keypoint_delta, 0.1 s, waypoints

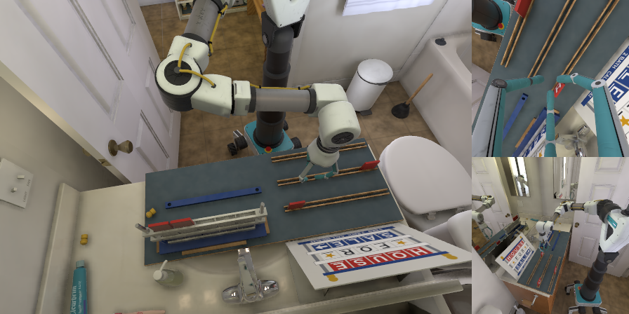R 210 766 340, 0 100 3, 16 3 -99, 28, tips 0 -21 200, 18 10 199, -17 10 200. Base. Camera 945, -4 88 47, 100 5 0

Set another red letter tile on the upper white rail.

R582523525503500500501501509t500500500i500500500m500500500 B500501500
